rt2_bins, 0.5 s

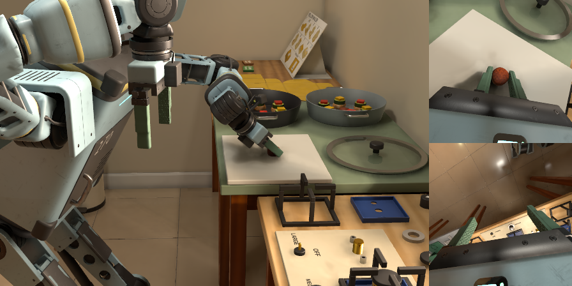R 339 -366 311, 0 0 -100, 0 100 0, 110. L 491 271 30, 59 41 -70, 56 -83 -1, 34. Base. Camera 606 -1213 629, -18 91 -36, 98 19 0

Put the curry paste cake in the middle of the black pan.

0 128 128 128 128 128 128 0 128 128 137 116 146 127 182 128 128 128
